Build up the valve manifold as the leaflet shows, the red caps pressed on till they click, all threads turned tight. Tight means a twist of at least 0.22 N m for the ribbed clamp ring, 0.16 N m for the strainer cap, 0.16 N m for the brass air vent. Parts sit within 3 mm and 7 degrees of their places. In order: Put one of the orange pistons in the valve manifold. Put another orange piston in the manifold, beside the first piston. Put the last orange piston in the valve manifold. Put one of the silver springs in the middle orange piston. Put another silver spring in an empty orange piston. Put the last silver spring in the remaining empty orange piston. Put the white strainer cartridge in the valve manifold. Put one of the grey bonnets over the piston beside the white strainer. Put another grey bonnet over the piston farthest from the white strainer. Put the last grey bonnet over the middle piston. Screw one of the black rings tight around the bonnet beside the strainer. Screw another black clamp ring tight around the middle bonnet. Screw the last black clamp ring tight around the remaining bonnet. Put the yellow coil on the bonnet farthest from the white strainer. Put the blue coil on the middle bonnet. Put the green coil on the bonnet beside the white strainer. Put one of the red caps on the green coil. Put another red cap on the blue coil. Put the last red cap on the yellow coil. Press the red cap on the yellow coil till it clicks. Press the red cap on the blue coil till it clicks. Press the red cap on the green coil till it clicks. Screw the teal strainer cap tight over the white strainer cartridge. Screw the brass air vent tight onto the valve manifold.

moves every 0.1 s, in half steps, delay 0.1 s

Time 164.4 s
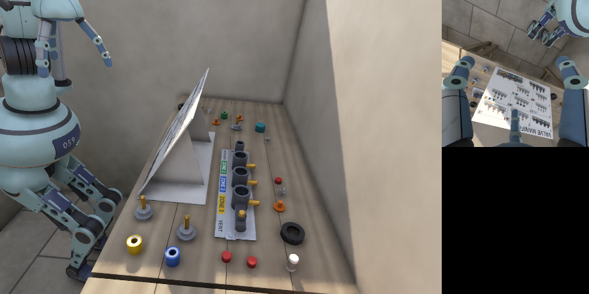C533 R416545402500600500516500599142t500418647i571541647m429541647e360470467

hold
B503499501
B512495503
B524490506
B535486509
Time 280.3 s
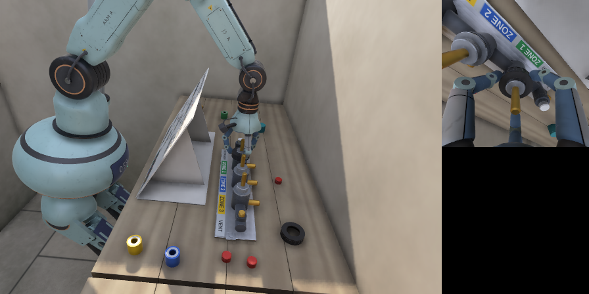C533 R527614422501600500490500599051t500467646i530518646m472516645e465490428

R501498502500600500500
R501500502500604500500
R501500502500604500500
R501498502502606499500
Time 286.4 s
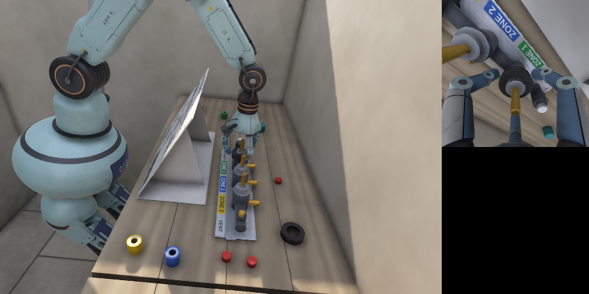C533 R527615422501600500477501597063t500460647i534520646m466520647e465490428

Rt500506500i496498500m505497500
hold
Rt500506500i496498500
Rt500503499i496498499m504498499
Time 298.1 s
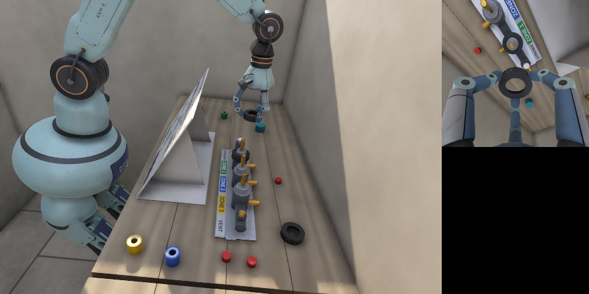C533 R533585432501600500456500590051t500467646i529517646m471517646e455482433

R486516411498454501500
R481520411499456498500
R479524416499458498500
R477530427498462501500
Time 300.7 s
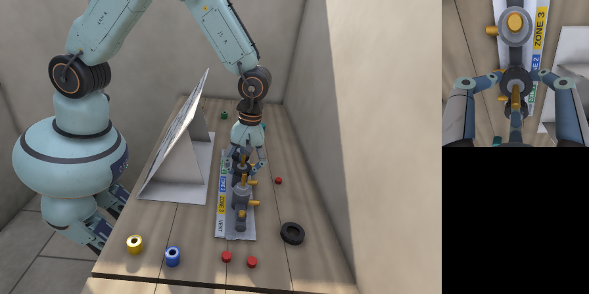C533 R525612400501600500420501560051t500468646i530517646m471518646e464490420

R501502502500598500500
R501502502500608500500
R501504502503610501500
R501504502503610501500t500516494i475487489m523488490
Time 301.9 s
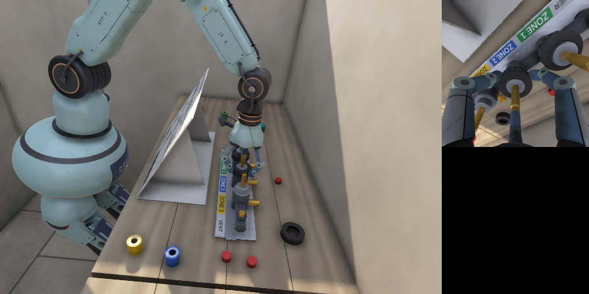C533 R525613400500600499598500521051t500466646i530516646m471516646e465490420

R503504501500610500500
R503504501500608500500
R503504501499610498500
R502504499499610498500i477488490m524490490
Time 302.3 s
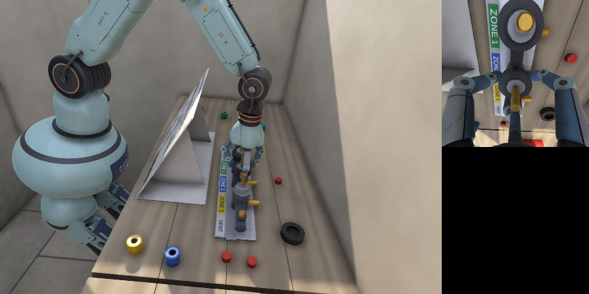C533 R525613401500600500582500443051t500467645i529517646m470516646e465490420

R502504499499610498500
R502504499499610498500
R502504499500608500500
R502504499500610500500
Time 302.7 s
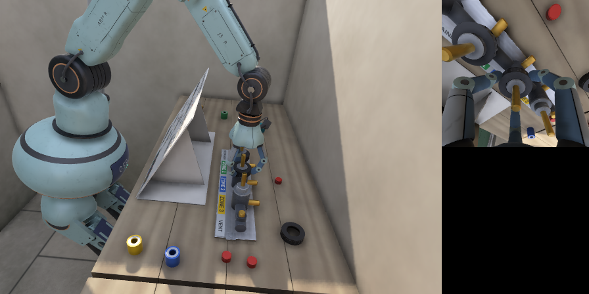C533 R525613401500600500516500401051t500467645i529517646m470517646e465490420

R502504499500610500500
R502502499499610498500
R502504499500608500500
R502504499500608500500
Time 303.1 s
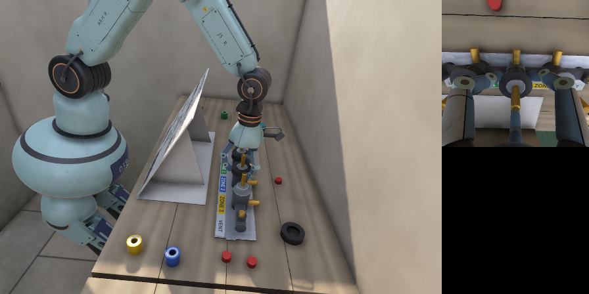C533 R525613401501600500439500420051t500467645i529517646m470517646e465490420

R502502499498608501500
R500502500498596501500
R500504500500578500500
R500502500500546500500
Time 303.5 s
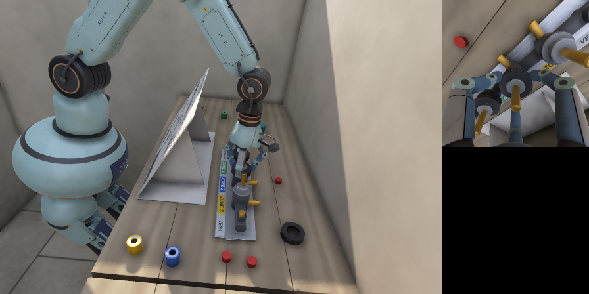C533 R525613401501600500401501484051t500468645i530517646m471518646e465490420

hold
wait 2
Rt500508498i487493496m513494496
Rt500501500i499500500m501500500
R500502500501498502500t500498500i502501500m498501500
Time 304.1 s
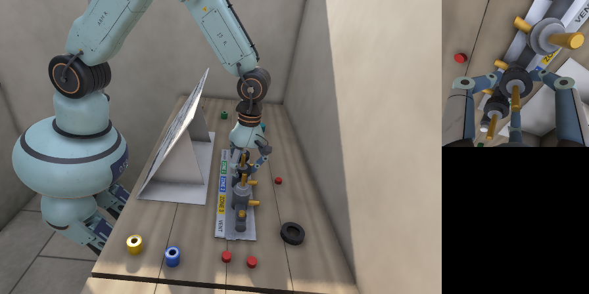C533 R525613401501600499400501505052t500467645i530517646m471518646e465490420

R500504500501494502500t500496500i503502500m497502500
R500502500500478500500i502501500
R500500500500458500500
R500498500500432500500
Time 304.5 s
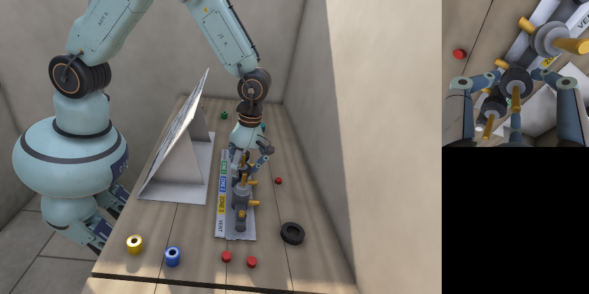C533 R525613401501600500400501493059t500464645i533519646m468520646e465491420

R500500500500408500500t500499500m499500500
R500500500500398500500t500498501m498500501
R500500500500396500500i501501500m498500500
R500500500500394500500t500498501
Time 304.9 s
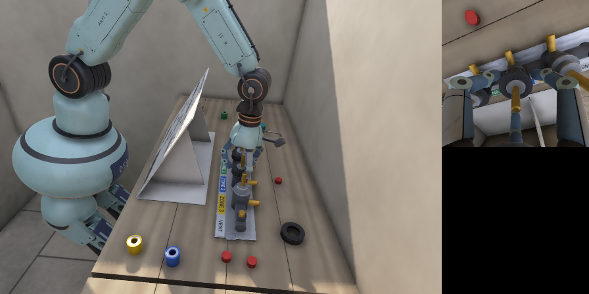C533 R525613401500600500427500432061t500462646i533519646m467520647e465490420

R500500500500394500500i501501501m499500500
R500500500500396500500
R500500500500396500500t500499500
R500500500500394500500
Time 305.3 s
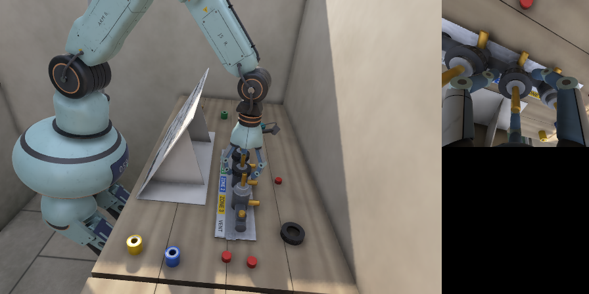C533 R525613401501600500496500400064t500461646i534520647m465520646e465490420

R500500500500394500500
R500500500500396500500
R500500500500396500500
R500500500500396500500
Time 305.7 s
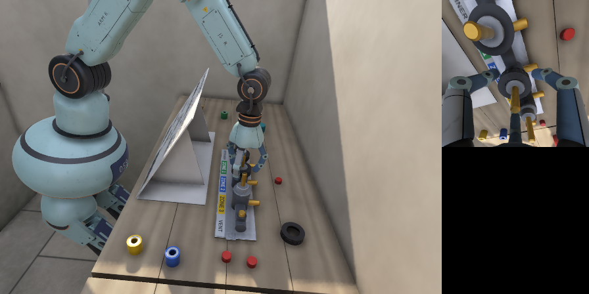C533 R525613401501600500568499426064t500460646i534520647m465520647e465490420

R500500500500394500500
R500500500500396500500
R500500500500394500500
R500500500498394501500
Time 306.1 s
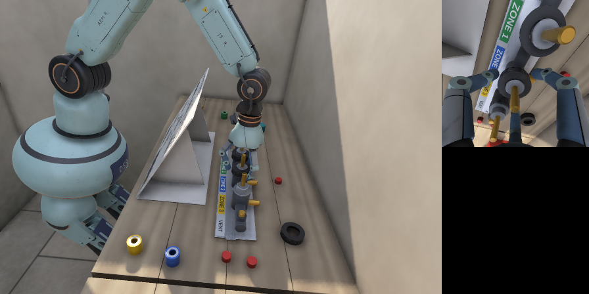C533 R525613401501600500600499496064t500460646i534520647m465520647e465490420

R500500500498394501500
R500500500500396500500
R500500500500396500500
R500500500500396500500
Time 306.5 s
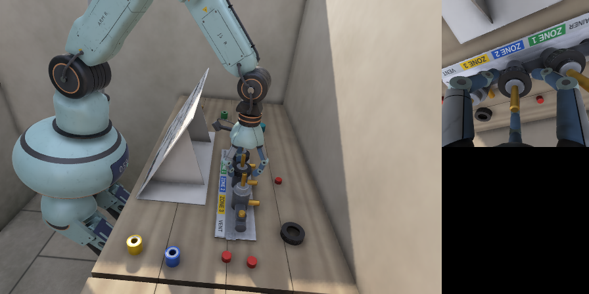C533 R525613401501600500573500568064t500460646i534520647m465520647e465490420

R500500500500398500500
R500500500500408500500
R500500500500426500500
R500500500498456501500
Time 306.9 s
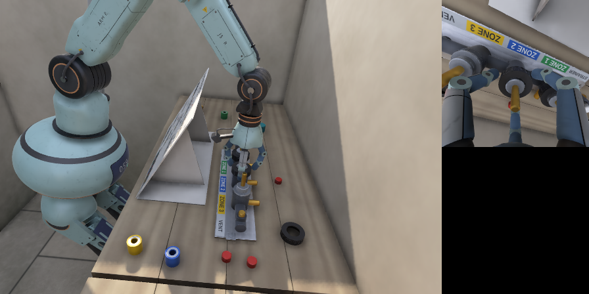C533 R525613401501600500511500599064t500460646i534520647m465520647e465490420

hold
R500500500500498500500
R500500500
hold
